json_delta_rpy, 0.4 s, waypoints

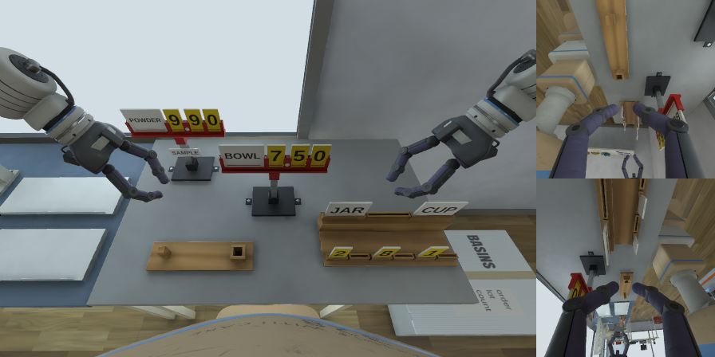R 348 -255 289, -10 49 -87, -99 -3 10, 18, tips 0 -18 146, 0 17 146. L 347 216 282, -8 -50 -86, 100 -3 -8, 20, tips 0 19 146, 0 -18 146. Base. Head 0 53. Camera 92 0 647, 60 0 -80, 0 -100 0

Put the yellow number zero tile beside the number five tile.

{"done": true}
